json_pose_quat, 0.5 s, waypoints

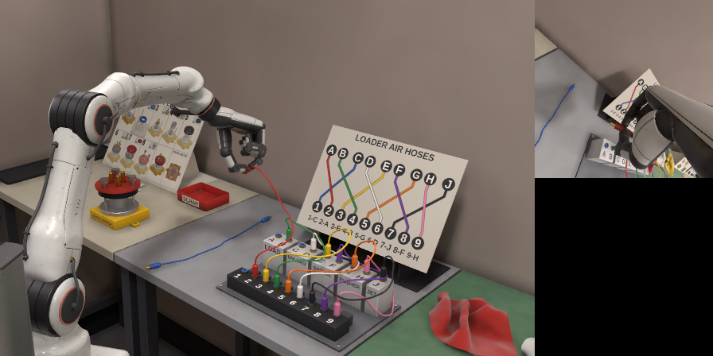R 696 -234 245, -15 -31 -94, 76 -64 9, 0, tips 23 53 154, 26 79 157, 9 64 89, -14 61 79, -31 59 72. Base. Camera -938 -658 890, 91 21 -36, 23 -97 2
{"arm": {"position": [0.696, -0.234, 0.245], "rotation": [0.111, 0.895, 0.409, -0.137], "gripper": 0.000, "thumb": [0.023, 0.053, 0.154], "index": [0.026, 0.079, 0.157], "middle": [0.009, 0.064, 0.089], "ring": [-0.014, 0.061, 0.079], "little": [-0.031, 0.059, 0.072]}, "base": [0.000, 0.000, 0.000]}

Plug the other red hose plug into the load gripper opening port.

{"arm": {"position": [0.644, -0.318, 0.280], "rotation": [0.218, 0.805, 0.434, -0.339], "thumb": [0.029, 0.076, 0.141], "index": [0.031, 0.057, 0.142], "ring": [-0.015, 0.061, 0.079], "little": [-0.030, 0.059, 0.072]}}
